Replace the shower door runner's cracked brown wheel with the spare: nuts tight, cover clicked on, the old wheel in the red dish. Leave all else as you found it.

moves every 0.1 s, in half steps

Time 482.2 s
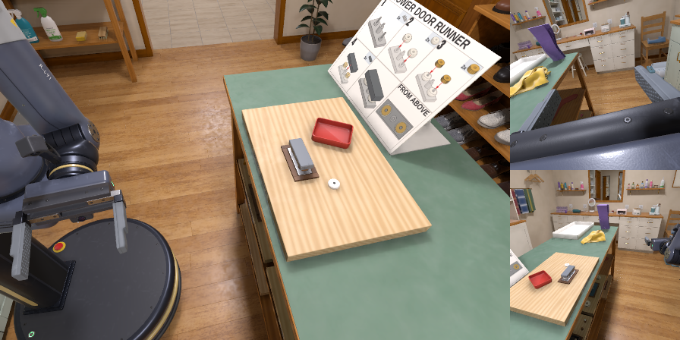C550 R440598289536507407407492463110e412509344

hold
B502504497
B506514488
B513527476
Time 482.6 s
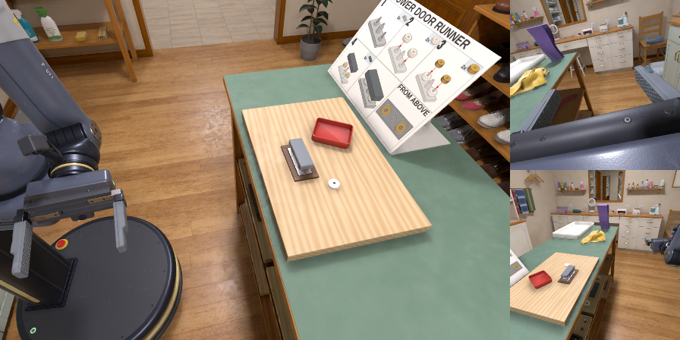C550 R439598290534507406406493466110e413509346

B519539466
B523547460
B525551457
R500500500 B526552455
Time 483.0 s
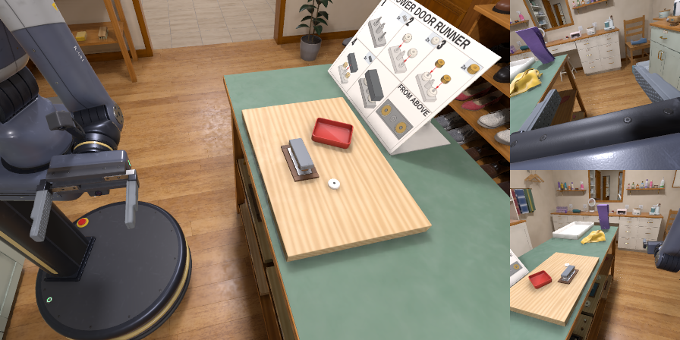C550 R439597302522507403403492478110e419509359

B524548458
B520541464
B515530473
B509517485
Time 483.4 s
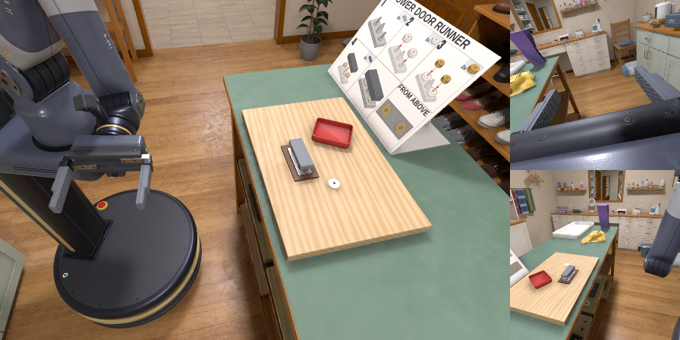C550 R440598310512507401401492487110e427509370

hold
hold
hold
hold
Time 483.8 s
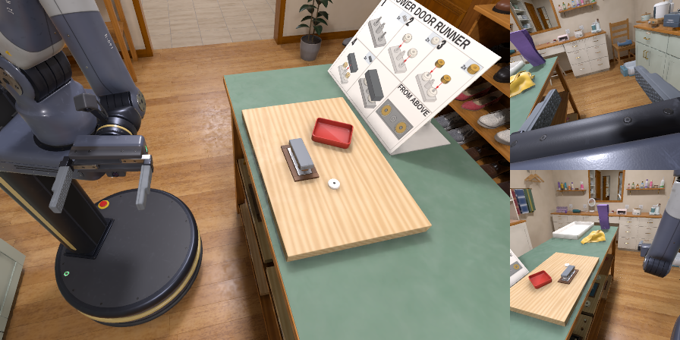C550 R440598310512507401401492487110e427509371

R506500506502506490500
R512502512506514476500
R522502518509522462500
R530504524511528448500
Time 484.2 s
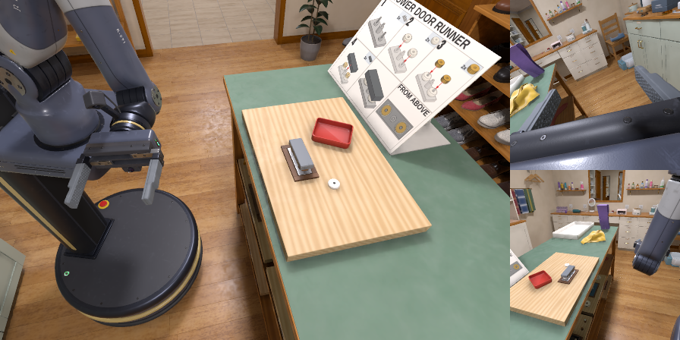C550 R444598313502511401401515500110e428509375

R538506531513536436500
R545508537513540428500
R547508539511544424500
R547508539509546424500
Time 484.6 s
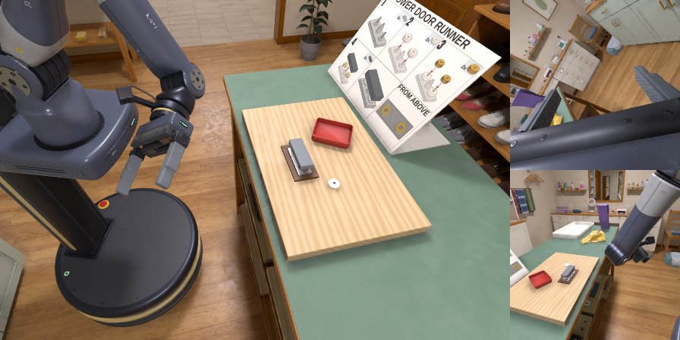C550 R454600322481524405428562531110e430509382

R547510537507546424500
R549510539507546424500
R549510541507548426500
R551512541505550426500
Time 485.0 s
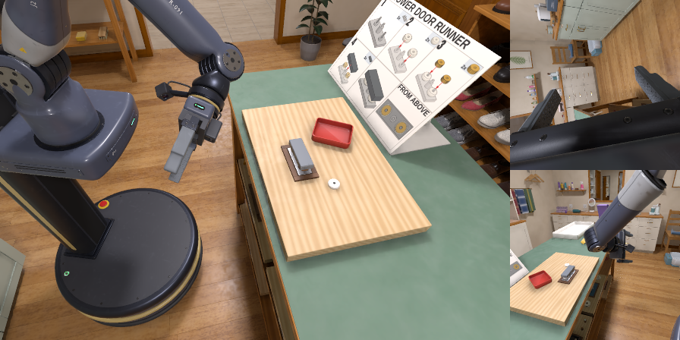C550 R465602331468544417488585550110e431510384

R553514541505552428500
R553512541505554432500
R553512541505556432500
R553512541505556434500
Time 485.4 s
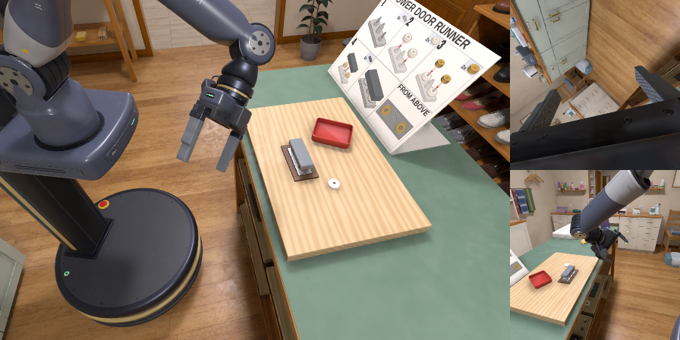C550 R477605340465565433551573545110e434511384

R553512543507560434500
R555514543507562436500
R557514543509564438500
R557514541511564442500
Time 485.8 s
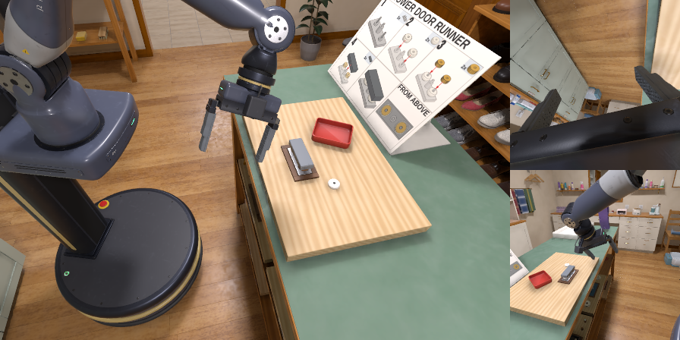C550 R490608350474584453593536512110e435512384

R557514543513568444500
R557514543515568446500
R559514543519570448500
R559512543523572450500
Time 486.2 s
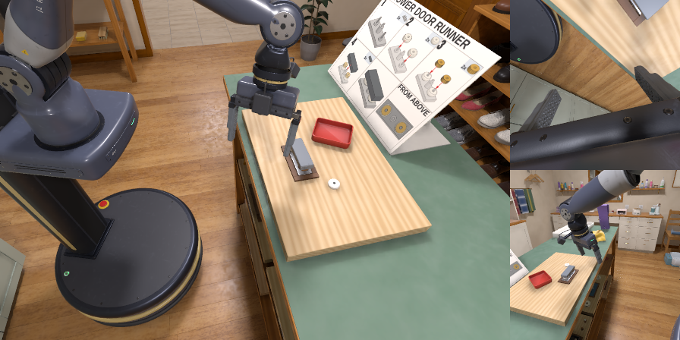C550 R503611359491596474593499463110e435513383

R559514543525572454500
R559514541527572456500
R559514541531572460500
R559514541535570461500
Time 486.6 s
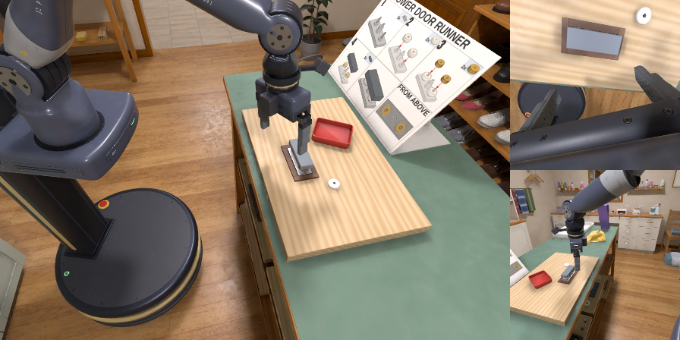C550 R517614369514599495557488419110e436513381

R551514535534560467500
R538514529530550476500
R526510520522536484500
R516506512514522490500
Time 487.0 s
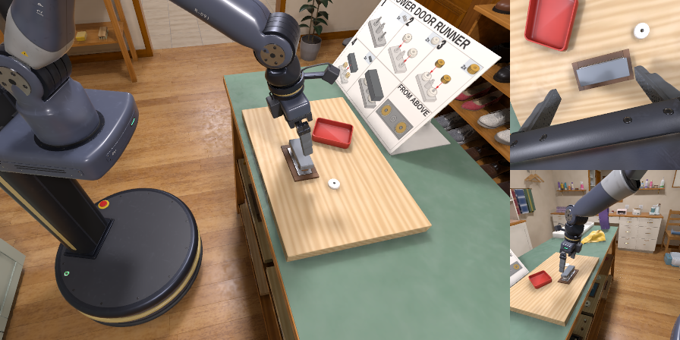C550 R525616374531595507526498403110e437514381

R506502506508510494500
hold
hold
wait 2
R498498498
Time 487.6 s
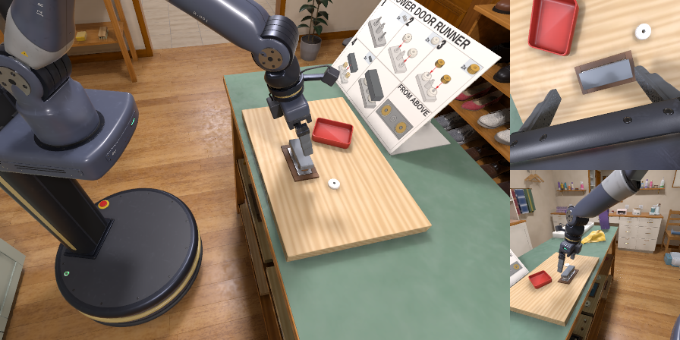C550 R525617375532594508523500403110e437514380

R496498498
hold
hold
hold
R510506488
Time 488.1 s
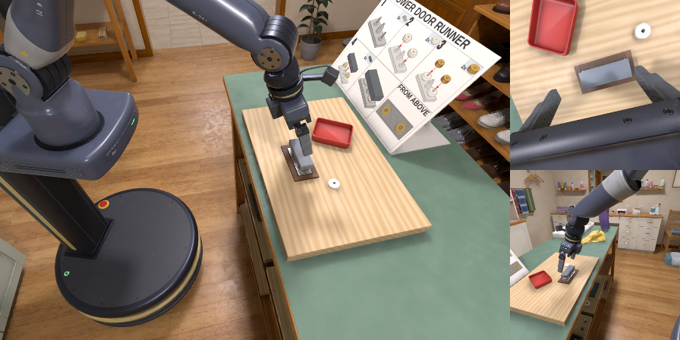C550 R525617374532594508524500403110e437514380

R518514480
R514524484
R504530492
R500532498
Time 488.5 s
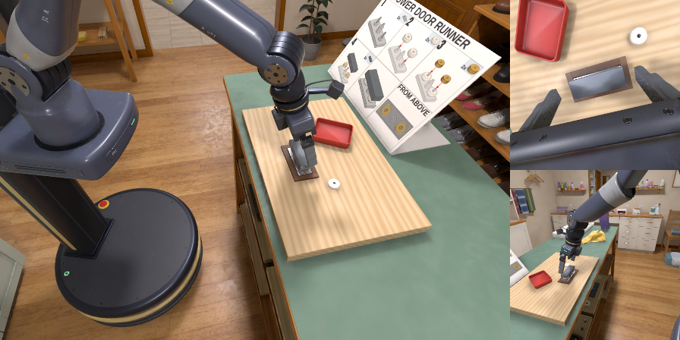C550 R528622371532594508523500403110e441518378

R498530500
R498526500
R496524500
R498516500
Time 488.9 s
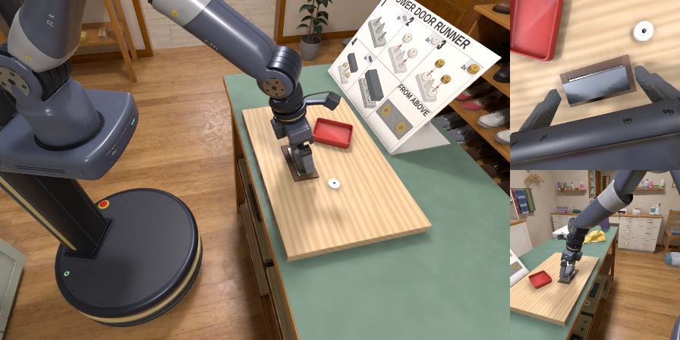C550 R528628372532594508523500403110e444520378

R498506500
hold
hold
R498498500500500498469
hold
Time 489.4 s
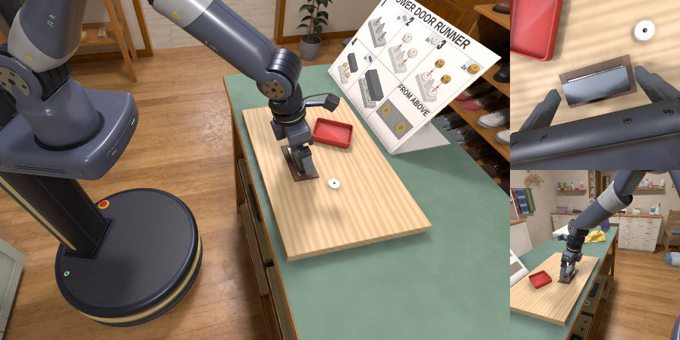C550 R528629372533594508523500403109e444520378

hold
hold
hold
hold
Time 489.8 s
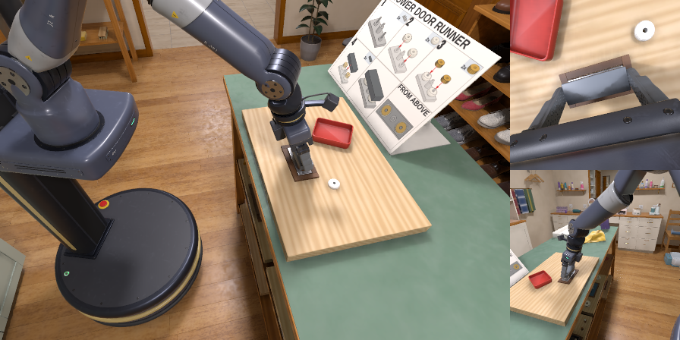C550 R528629372533594508523500403089e444520378

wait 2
R498498498500496500500
R498498498500490500500
R498498500500490500500
R498496500500488500500
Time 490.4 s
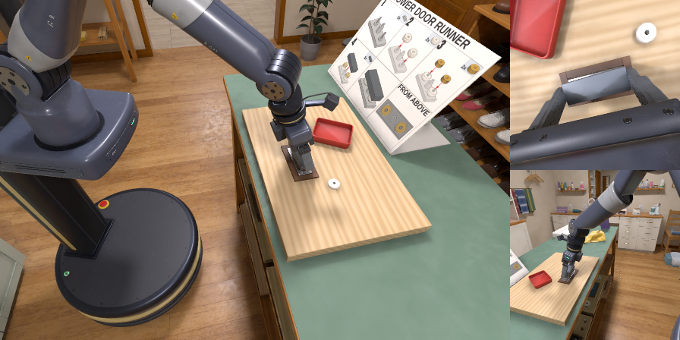C550 R528629372533594510528500404089e444521377

R498494500
R498494498500498500500
R498496498500498500500
hold
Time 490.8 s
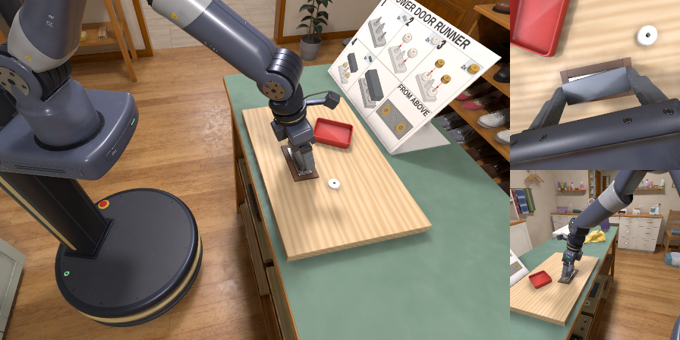C550 R528628372532594511532500405089e444520377

R498498500
hold
R498496500
R498486500
R496476498
R482474494500502500500
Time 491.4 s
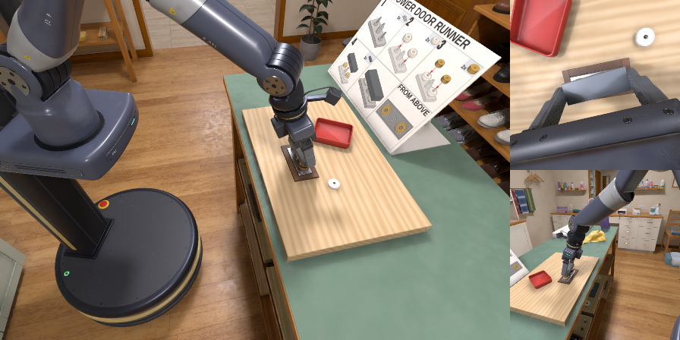C550 R528625371532594511532500405089e443519377

R462482489500506500500
R442494481500510500500
R432508477500510500500
R446528483500508500500
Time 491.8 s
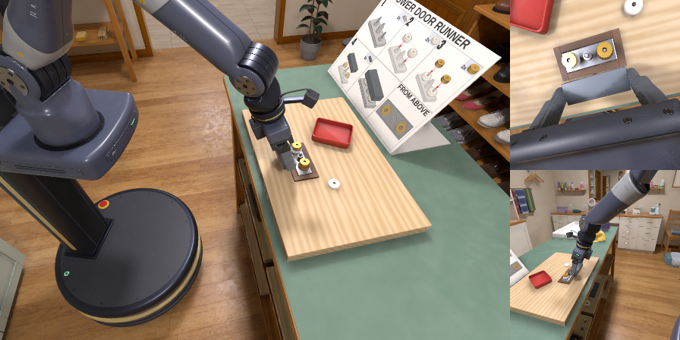C550 R516625367533594508525500403089e436514377

R472544490
R490544498500502502500
R496534500
R498520500
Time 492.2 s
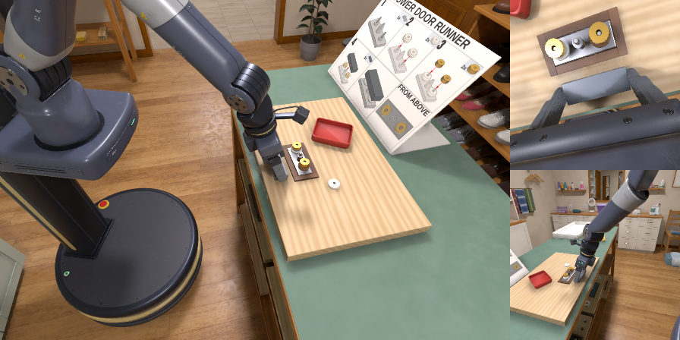C550 R514634367532594508524500403089e438516375

R498508500
hold
hold
R500500500500500498514
hold
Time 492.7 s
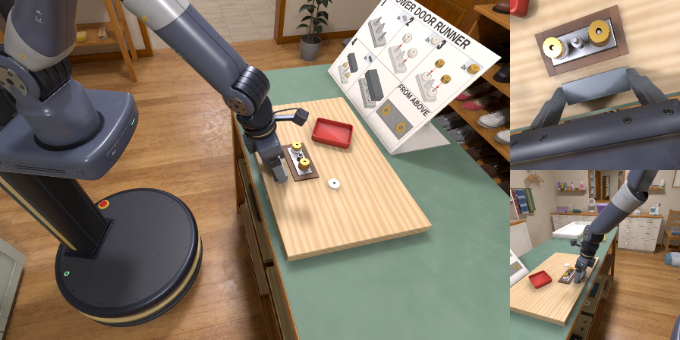C550 R514635367533594508524500403092e439517375

R498498498500500500500
hold
R498496500
R498482500
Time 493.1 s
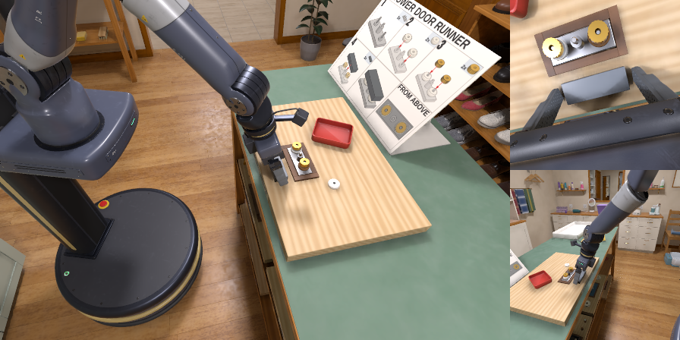C550 R514634367533594508524500403103e439517375

R500464500
R502452498498496502500
R506452500498490504500
R514464498496480508500
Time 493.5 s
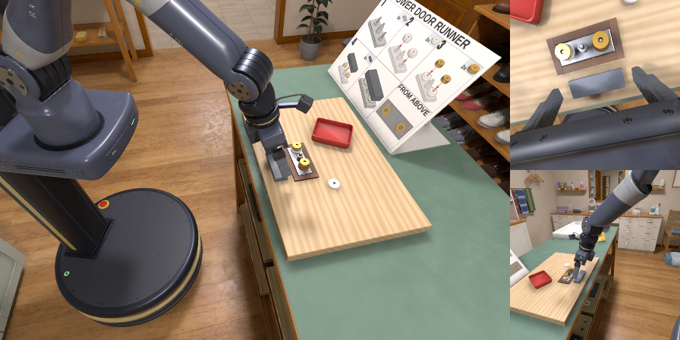C550 R514626367531595508527499404103e435513376

R520480498492472512460
R524494498490470514460
R526498496492470514460
R524500496492470514460
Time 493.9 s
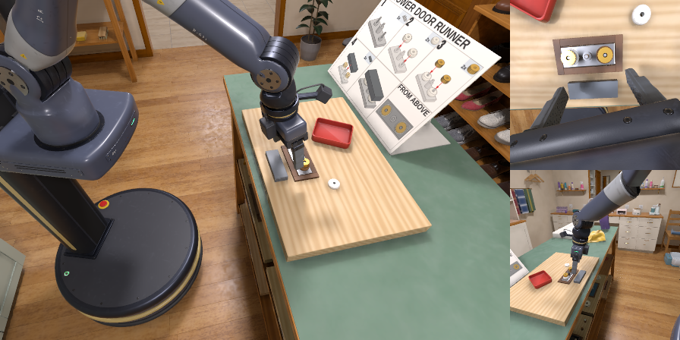C550 R520623366520598508547497412082e440517376

R524500496492468514460
R524500496490468512460
R524500496490470512467
R522502496492472512500
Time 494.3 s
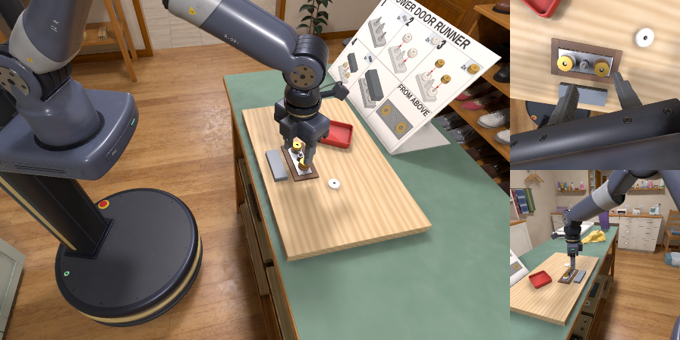C550 R525623365508600504567497426047e447524376

R520504496492472512500
R516506496494478510500
R510506498496486506500
R504504498
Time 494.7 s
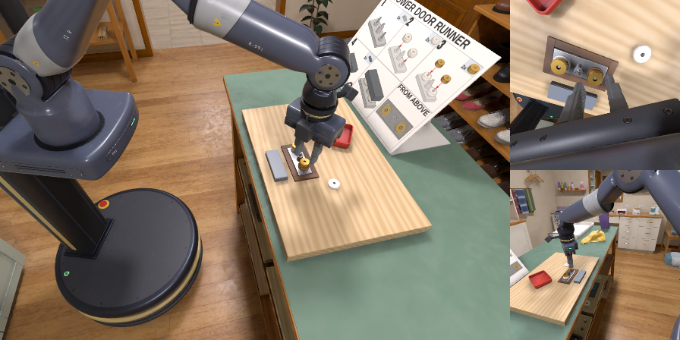C550 R529625364500600500578500438031e453531377

hold
hold
R498508500
R496518500
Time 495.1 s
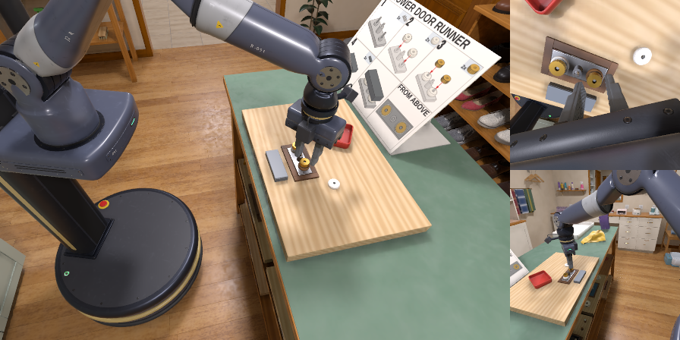C550 R529627364500600500578500438031e454532377

R496520500
R498514500
R498508500
R498504500
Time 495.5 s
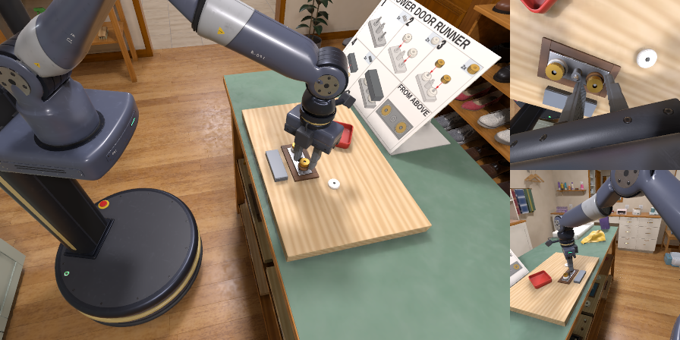C550 R529630365500600500578500438031e454533377

hold
hold
R498498500500500500483
hold
hold
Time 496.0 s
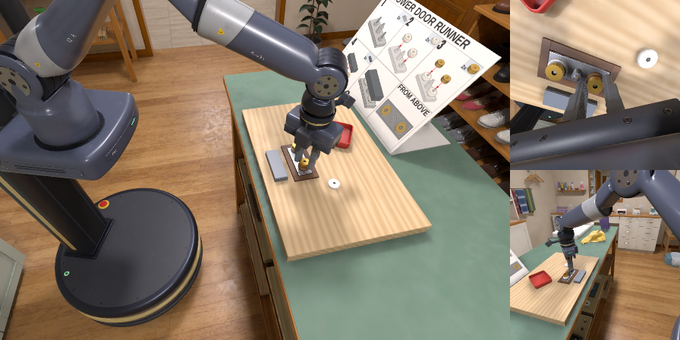C550 R529630365500600500578500438022e455533377

hold
hold
R498498498500500500492
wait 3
R498498500502454500500
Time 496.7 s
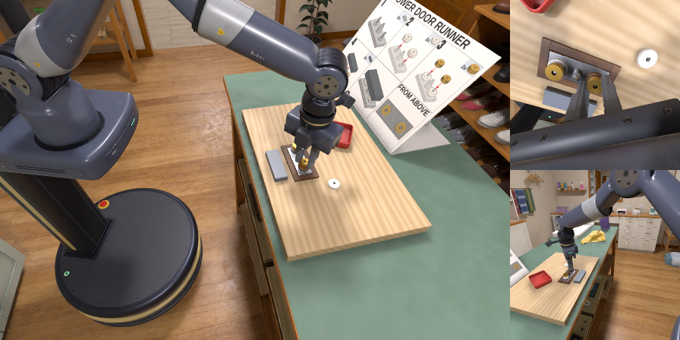C550 R529630365500600500581500441021e455533377

R498498500502408498500
R498498500502392498500
R498498500502390500500
R498498500502392500500
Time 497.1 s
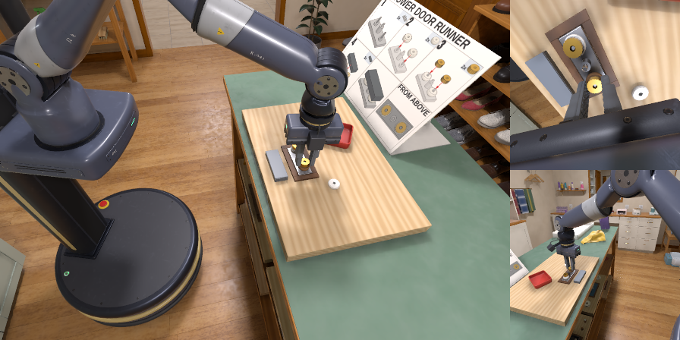C550 R529630365500600500599500517021e454533377

R498498500502390500500
R498498500502388498500
R498498500502392498500
R500498500502390500500
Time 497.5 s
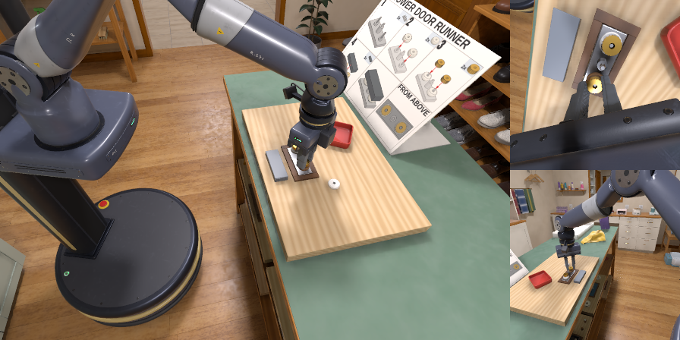C550 R529630365500600500554500584021e454533377

R500498500502390500500
R500498500502388498500
R498498500502392498500
R498498500502392498500
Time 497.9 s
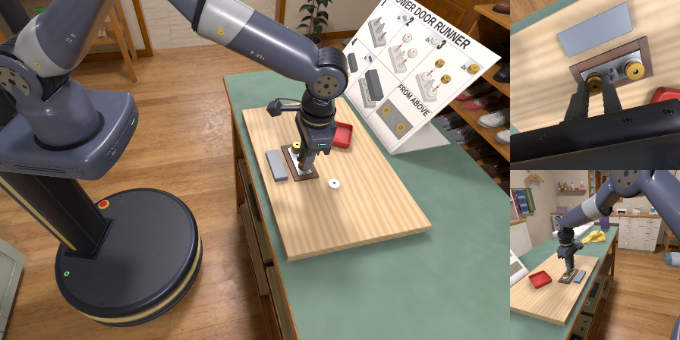C550 R529630365500600500475500597021e455533377

R498498500502390500500
R498498500502390500500
R498498500502390500500
R498498500502390500500
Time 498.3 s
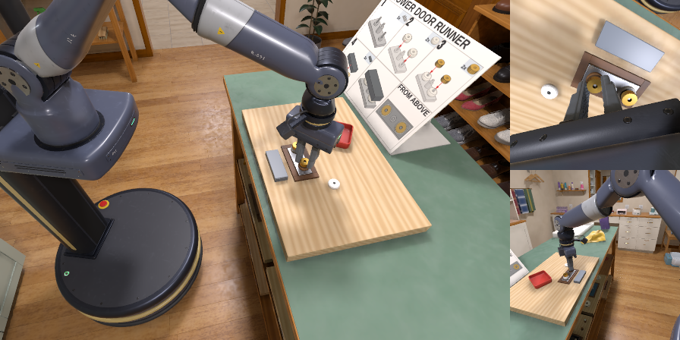C550 R529630365500600500412500547021e455533377

R498498500502390500500
R498498500502390498500
R498498500502390498500
R498498500502390500500
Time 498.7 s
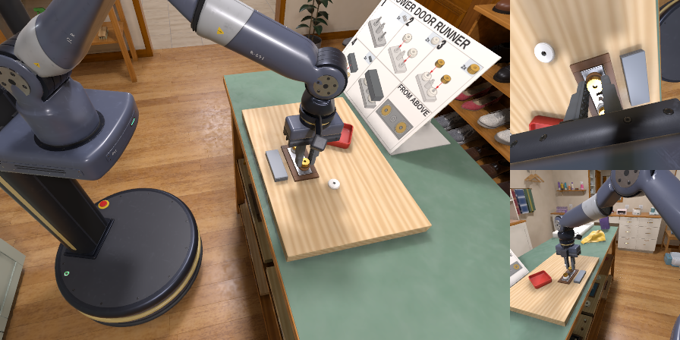C550 R529630365500600500406500467021e454533377

R498498500502390500500
R498498500502390500500
R498498500502404498510
R498498500500486500505
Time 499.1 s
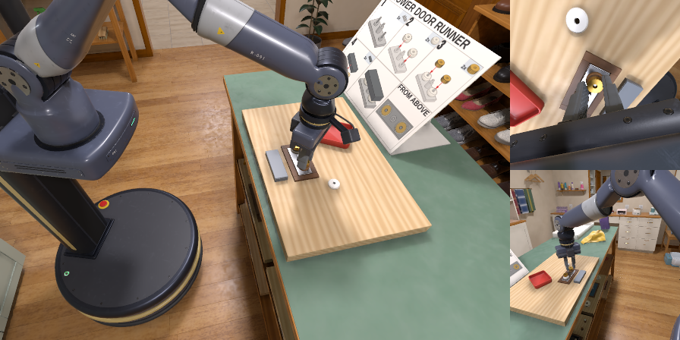C550 R529630365500600500448500415026e454533377

R498498500500572500500
R498498500500612500500
R498498498498620500500
R498498498498616500500
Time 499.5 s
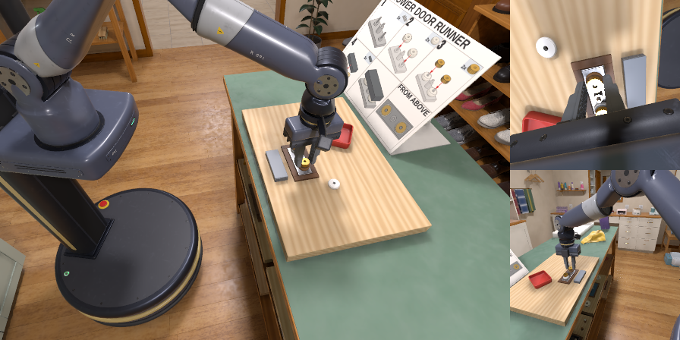C550 R529630365500600500402500479026e454533377

R498500500498618500500
R498498500500618502500
R498498500500618502500
R498498498498618500500
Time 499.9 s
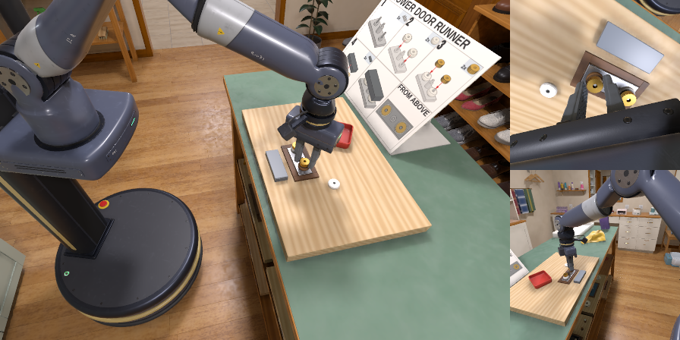C550 R529630365500600500422500563026e454533377

R498500500498620500500
R498498500498620500500
R500498500498618500500
R498498500500618500500
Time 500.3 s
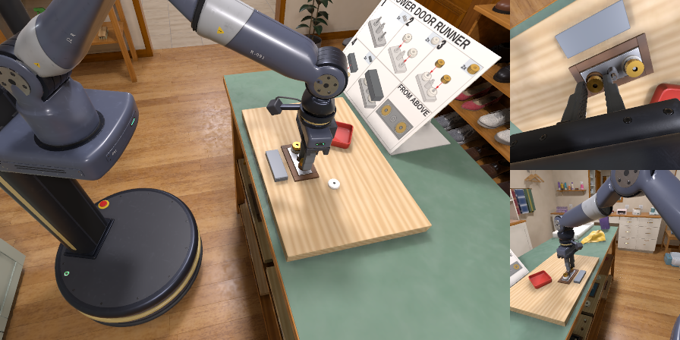C550 R529629365500600500500500600026e454533377

R498500500500616500500
R498498498500618502500
R498498500498620502500
R498498500498618500500
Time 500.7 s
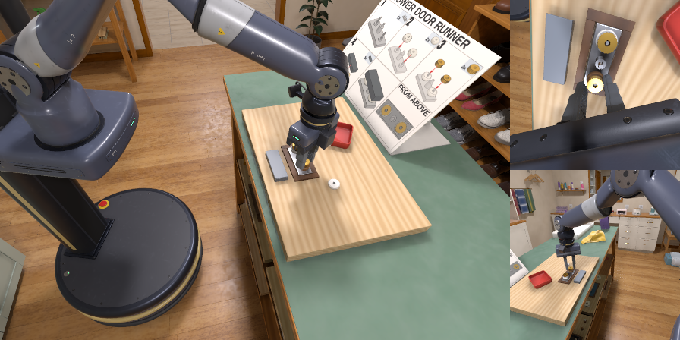C550 R529630365500600500578500563026e455533377

R498498500498618500500
R498498498498620500500
R498500498498620500500
R498498500498620500500
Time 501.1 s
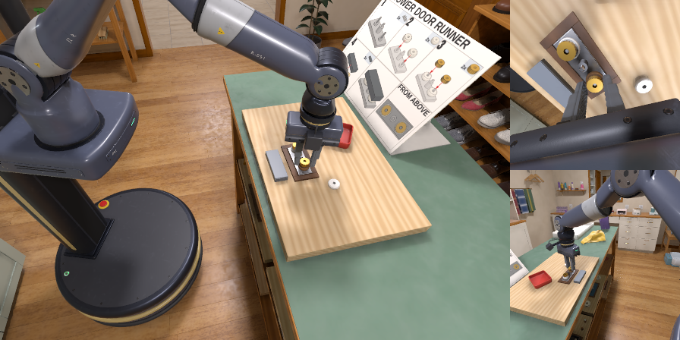C550 R529630364500600500598500479026e455533377

R498498500500620500500
R498498500498620500500
R498498500498610500500
R500498500500568500500
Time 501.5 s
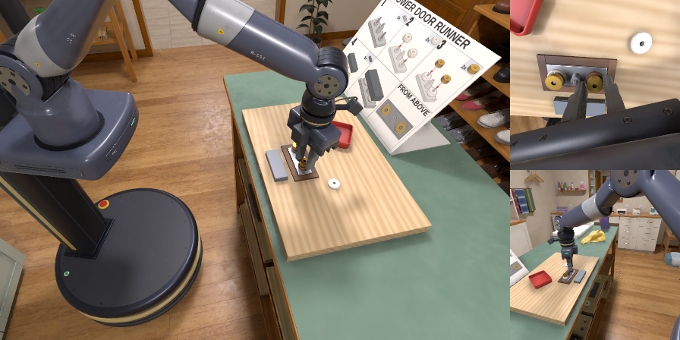C550 R529630365500600500551500414026e454533377

R498498500500526500500
hold
R498498500
R498498498500490500490
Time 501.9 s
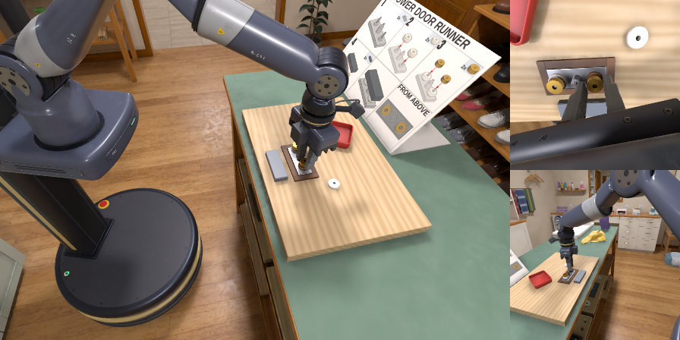C550 R529629365500600500547500412026e454533377

R498500498500450498500
R498500500502406498500
R498500500502386500500
R498498500502382500500
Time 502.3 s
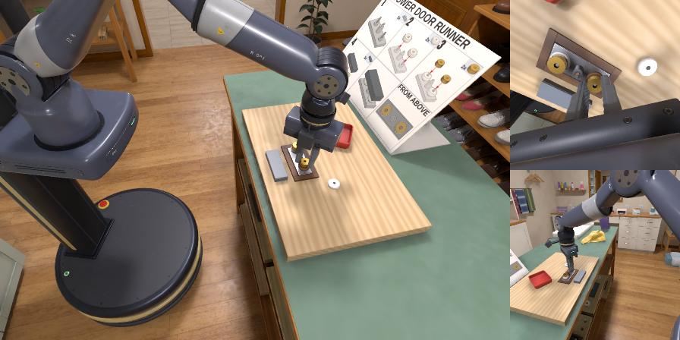C550 R529629365500600500593500462020e454533377

R498498500502382500495
R498498500502382500500
R498498500502380498500
R498498500502382498500
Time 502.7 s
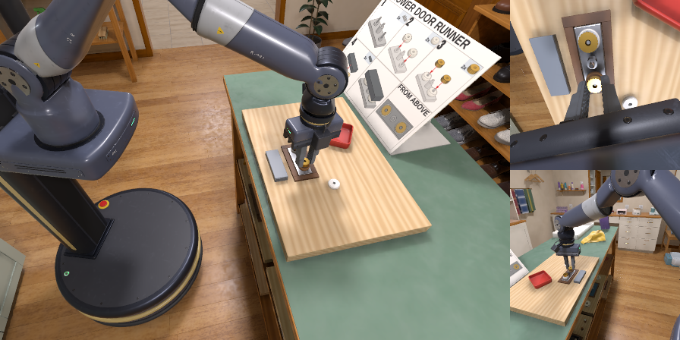C550 R529629365500600500587500549020e454533377

R498498500502382500500
R498498500502382500500
R498498500502380500500
R498498500502382498500
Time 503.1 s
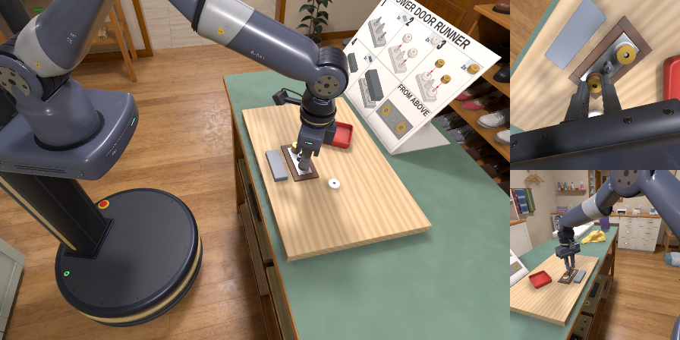C550 R529629365500600500517500599020e454533377

R498498500502382498500
R498498500502382500500
R498498500502380500500
R498498500502380500500
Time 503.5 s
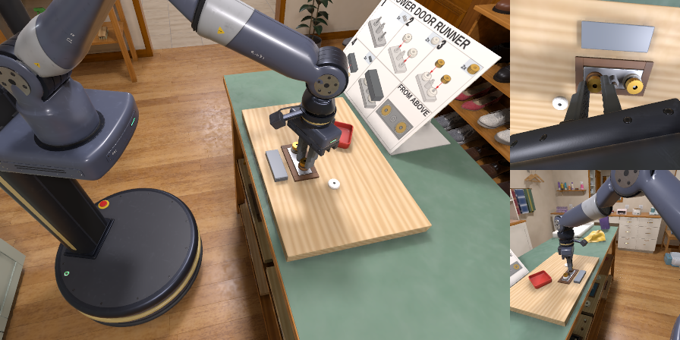C550 R529629365500600500434500575020e454533377

R498498498502380500500
R498498498502380500500
R498498498502380498500
R498498500502382498500
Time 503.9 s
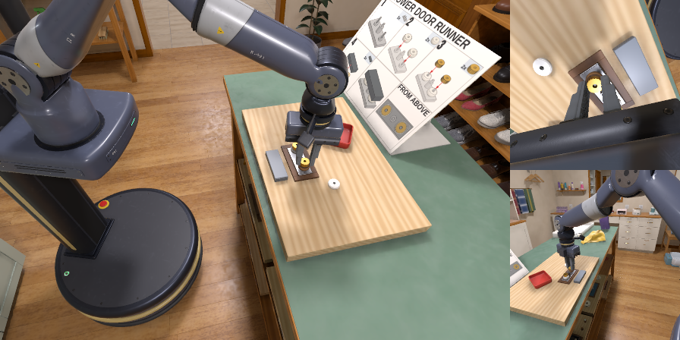C550 R529629365500600500400500496020e454533377

R498498500502382500500
R498498500502380500500
R498498500502380498500
R498498500502398498510
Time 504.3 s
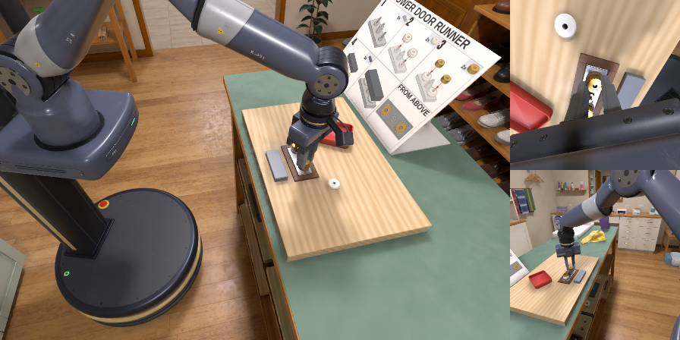C550 R529629365500600500440500420020e454533377

R498498500500478500506
R500498500500570500500
R500498500500612500500
R498500498498620500500
